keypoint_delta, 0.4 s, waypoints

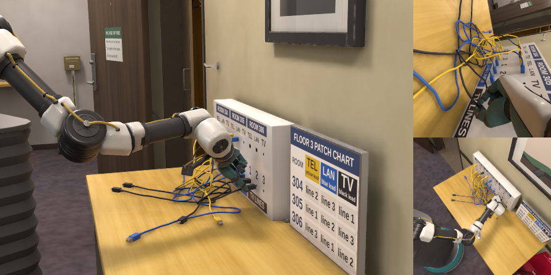R 88 430 1492, 60 79 15, -25 0 97, 1, tips 15 34 124, 16 58 126, 6 44 74, -10 41 66, -21 39 60. Base. Camera 496, 0 19 98, 100 2 0

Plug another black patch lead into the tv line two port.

R504497502499500504501500495t502526489i504475487m500500497r500500497l501500497
